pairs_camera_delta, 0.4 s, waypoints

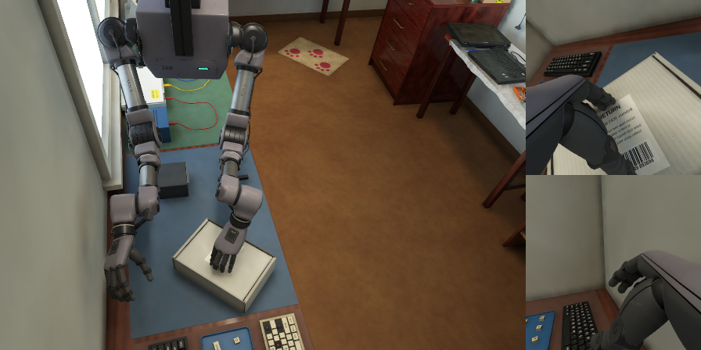R -325 293 1044, 46 87 17, -36 35 -87, 69, tips 15 5 125, 24 89 126, 5 89 126, -15 89 121, -37 90 109. L -122 242 1274, -7 53 84, 53 -70 48, 96, tips 16 13 123, 26 -104 125, 5 -105 125, -16 -106 122, -39 -99 105. Base. Camera 1989, 7 -66 -75

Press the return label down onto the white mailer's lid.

R: position x=-1 y=-1 z=+0 grip=+1 thumb thumb_x=+0 thumb_y=+0 thumb_z=+0 index index_x=+0 index_y=-1 index_z=+0 middle middle_x=+0 middle_y=+0 middle_z=+0 ring ring_x=+0 ring_y=+0 ring_z=+0 little little_x=+0 little_y=+0 little_z=+0 | L: position x=+2 y=-2 z=+9 rotation rx=+2.9 ry=+1.1 rz=-0.6 grip=-1 thumb thumb_x=+0 thumb_y=+1 thumb_z=+1 index index_x=+0 index_y=-2 index_z=+0 middle middle_x=+0 middle_y=-11 middle_z=-1 ring ring_x=+0 ring_y=+0 ring_z=+0 little little_x=-1 little_y=-3 little_z=-1 | base forward=+0 left=+0 turn_left=+0.0
